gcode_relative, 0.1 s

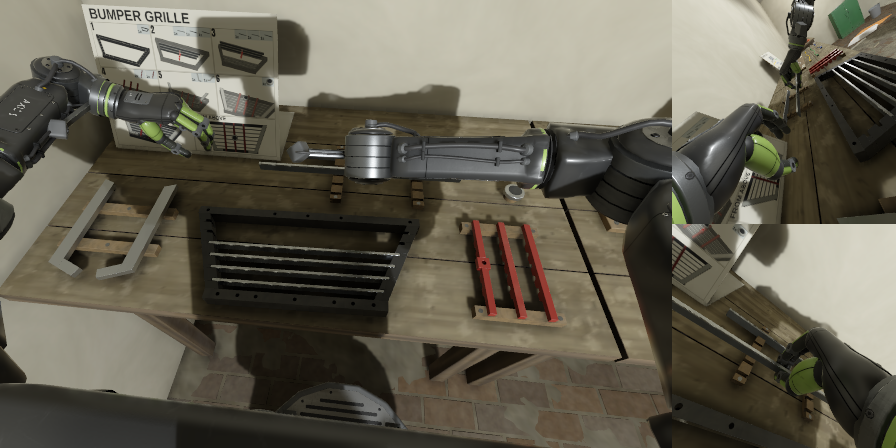R 547 15 87, 19 0 -98, 98 2 19, 0, tips 15 37 124, 22 50 124, 7 50 123, -10 42 56, -22 41 51. L 547 340 118, 6 -42 -91, -15 89 -42, 39, tips 15 -20 124, 24 -74 125, 7 -74 125, -10 -40 66, -22 -39 59. Base. Head 6 55. Camera 96 10 545, 57 6 -82, 11 -99 0

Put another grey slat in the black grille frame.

T1 G91 G1 X-18.5 Y15.8 Z-0.3 A-0.1 B0.5 C0.3 S0.0
T2 G91 G1 X0.1 Y0.3 Z-0.2
